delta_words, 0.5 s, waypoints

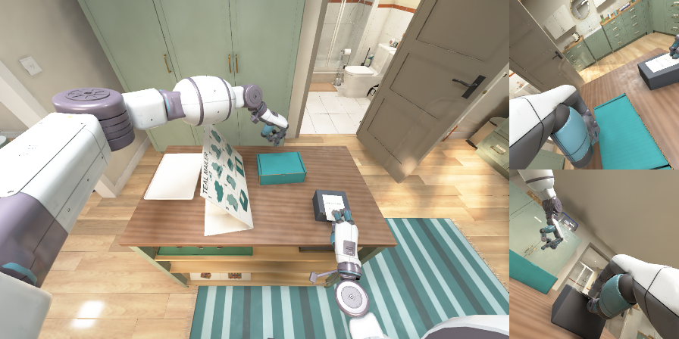R 301 620 331, 20 50 84, 12 -86 49, 4, tips 22 48 153, 30 73 155, 6 73 155. L 94 529 660, 0 100 1, -97 1 -24, 0, tips 30 -54 100, 26 -59 153, 8 -54 93. Base. Head 0 47. Camera 1547, 0 73 68, 100 0 0

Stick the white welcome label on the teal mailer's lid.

R left 10 up 50 away 20 tipleft 1 close 4t501511496i500490497m500494498 L right 1 down 1t500499500i500499500m500500500 B500500500
